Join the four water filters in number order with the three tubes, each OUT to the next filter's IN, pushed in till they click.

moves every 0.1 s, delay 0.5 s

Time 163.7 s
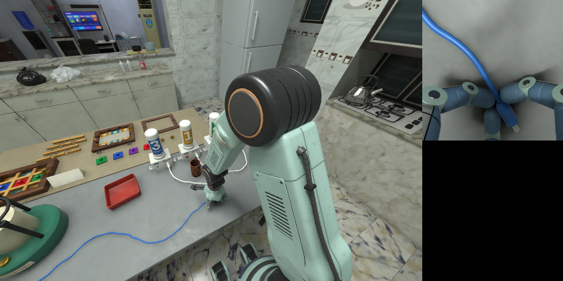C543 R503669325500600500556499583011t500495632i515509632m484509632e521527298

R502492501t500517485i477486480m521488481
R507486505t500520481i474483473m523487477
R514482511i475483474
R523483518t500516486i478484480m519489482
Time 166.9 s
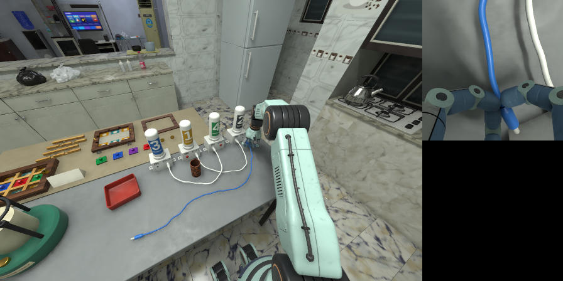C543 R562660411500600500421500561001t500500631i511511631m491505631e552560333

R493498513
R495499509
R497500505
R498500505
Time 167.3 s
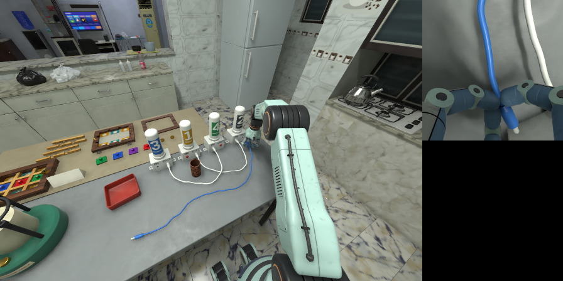C543 R562660411500600500421500562001t500500632i512510632m491505631e552560333

R498500505
R498500505
R500501503500506500500
R501501504500513500500t500513489i482486485m514492487
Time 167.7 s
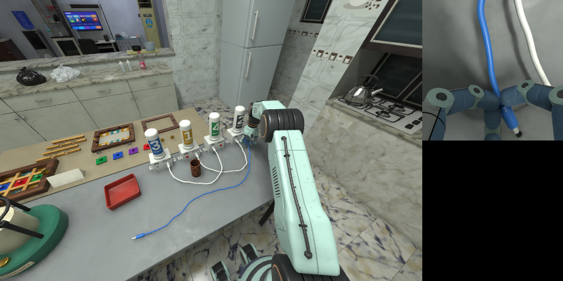C543 R559659415500600500421500562001t500500632i512510632m491505631e551565335

R503502503500517500500i483487485
R503502503500517500500
R501501505500511500500t500516487i480485482m517490484
R499500508t500518484i477484479m519489481
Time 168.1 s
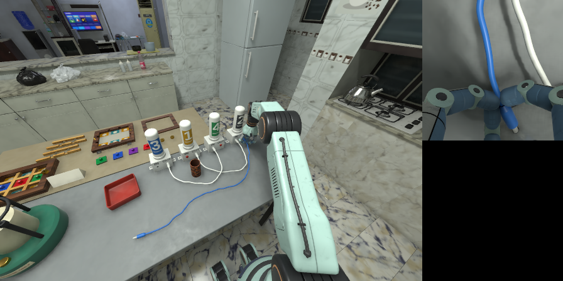C543 R558659417500600500421500562001t500500632i512510632m491505631e551567337

R497500509t500520481i475482475m522488477
R497500508t500521479i473481471m524487474
R496499510t500522478i472481470m524486472
R495500511
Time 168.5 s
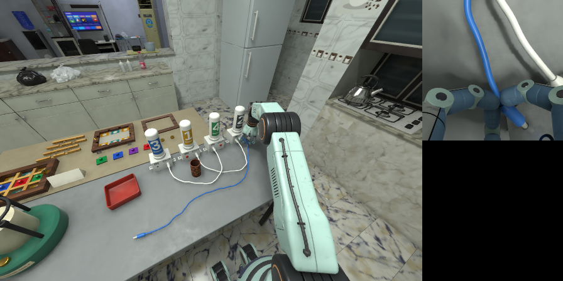C543 R559660418500600500437500578001t500500632i512510632m491505631e552569337

R495500511
R495500512m524487472
R495500513
R496500513
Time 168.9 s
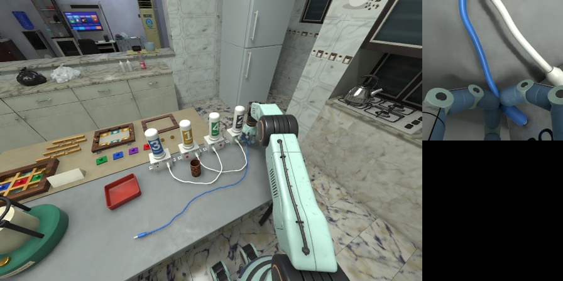C543 R558660421500600500439500579001t500499632i512509632m491504631e551573339

Ri474485471
R498500511
R500500505
R503500499
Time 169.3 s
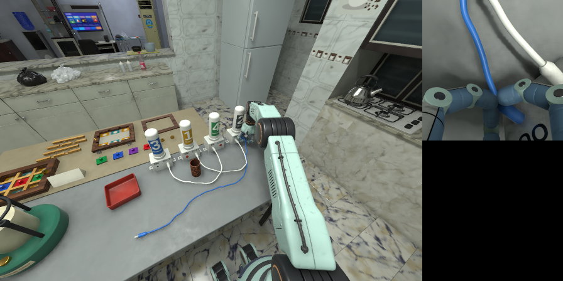C542 R557660423500600500439500579000t500498632i511506632m491503631e551575341

R504500496
R504500494
Ri474483471
R503500497m525486472
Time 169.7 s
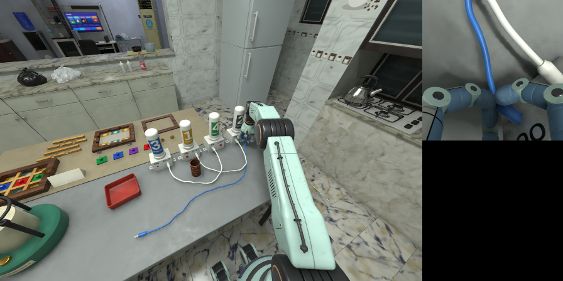C542 R557660423500600500439500579000t500497632i511505632m491502631e551576341

hold
Ri473482472
R500500500500500500500
hold
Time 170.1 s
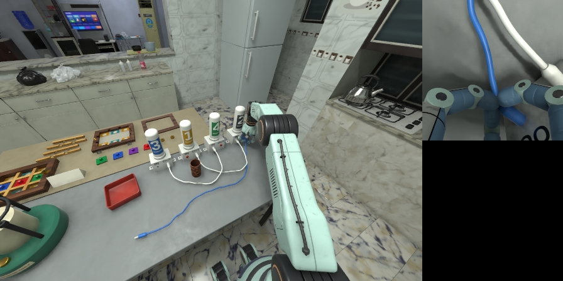C543 R558660420500600501439499579000t500500632i510508631m492504631e552571338

hold
hold
R500500500500500500500
hold
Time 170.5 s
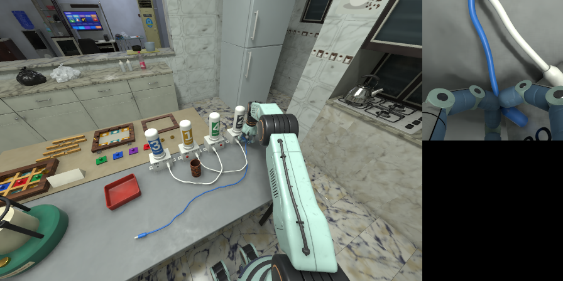C543 R558660420500600500439500579000t500501632i510509631m492505631e551571338

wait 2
R501500499500500500500
R502500498500498500500t500516483i477484477m521488477
R503500497500495500500t500499494i491492490m507496490
R503500497500493500500t500480501i508502500m490506500
R503500497500492500500t500474502i513505502m485509502
R503499496499492500500t500473502i513508503
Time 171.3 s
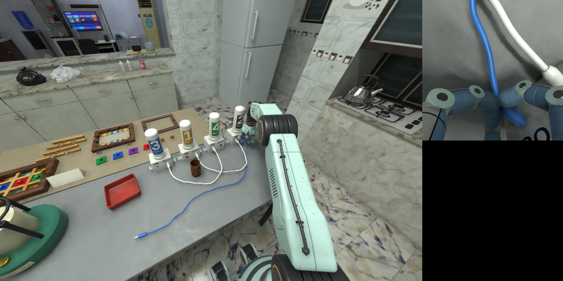C543 R558660420500600500438500579000t500501632i510509631m492505631e551571338

R501498498500492500500i509505502
R500500500500493500500t500496500i503502501
R500498499500494500500t500501500
R502490495i499499500
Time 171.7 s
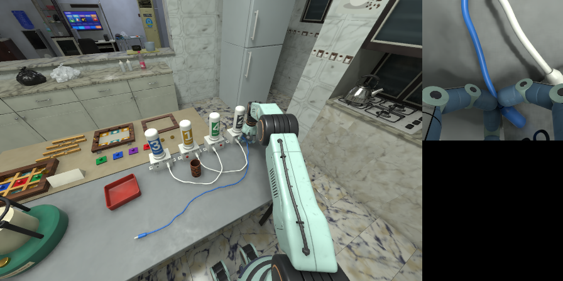C543 R559661419500600500431500572018t500485632i516510631m485508630e552570337

R505481490500498500500
R510474482500496500500
R514472473500492500500
R516478460500486500500
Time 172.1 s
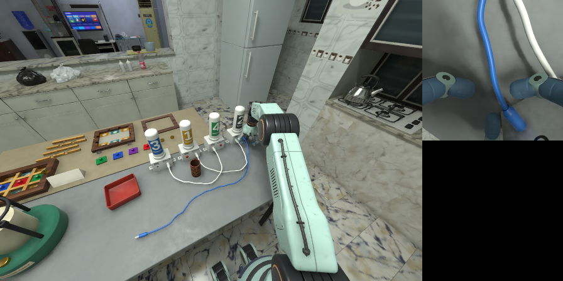C543 R559660419500600500424500565040t500471632i524514633m477513633e552570337

R513486449500481500500
R493493447499478500500
R471498450499477500500
R457500455499476500500
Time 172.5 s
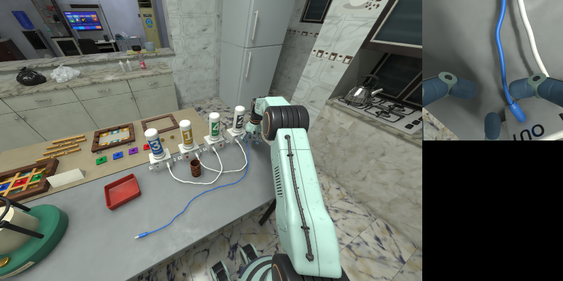C543 R562651413500600501420500561038t500473632i524514633m477513633e552561334

R452500457499476500500
R452501458499476500500
R451501459499474500500
R452501460499474500500
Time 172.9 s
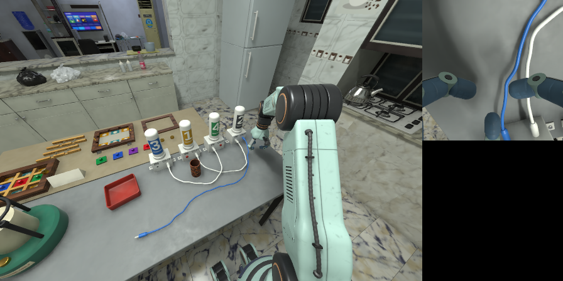C543 R562646392500600501406499535038t500473632i524513633m477513633e551541321

R451501459499474500500
R452500459499474500500
R452500459499474501500
R453501459499474501500
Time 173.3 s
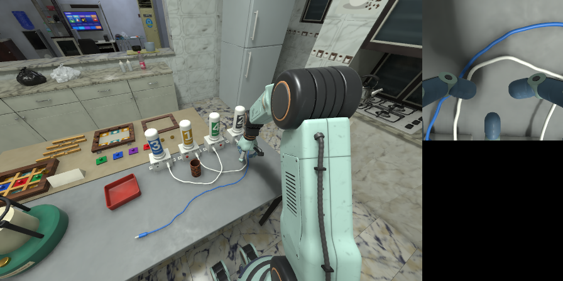C543 R540647371500600501400500494038t500473632i524513633m477513633e540527305

R452501459499474500500
R452501461499474500500
R450503461499473501500
R449504462499473501500
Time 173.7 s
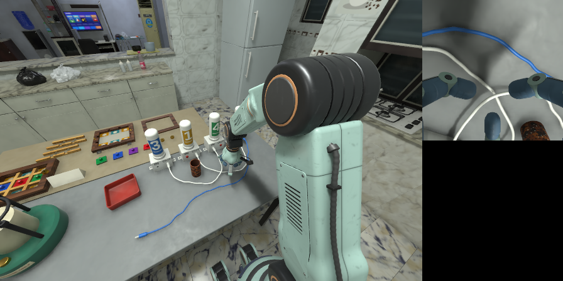C543 R518647353501600501411501455038t500473632i524513633m477513633e533522295

R449505463499474501500
R448506464499475501500
R448506465499475501500
R447507464500474501500
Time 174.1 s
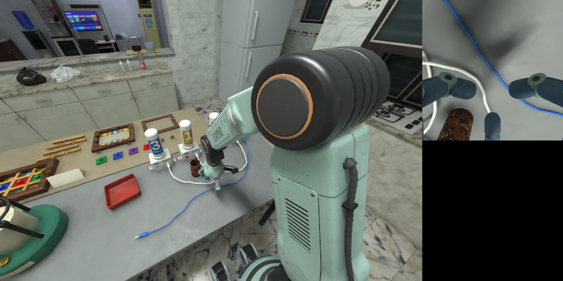C543 R497648335501600501436501423038t500473632i524513633m477513633e527519288

R447507465500476501500
R447507465499476500500
R447508465499476500500
R449508467499478501500
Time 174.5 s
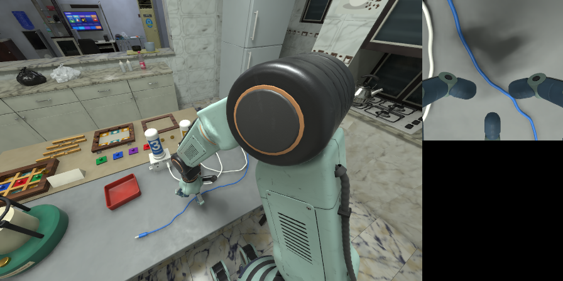C543 R475650319501600500471501404038t500473632i524513633m477513633e518521285

R452507469499481501500
R457505472499483501500
R467504478500487501500
R476503484500491501500
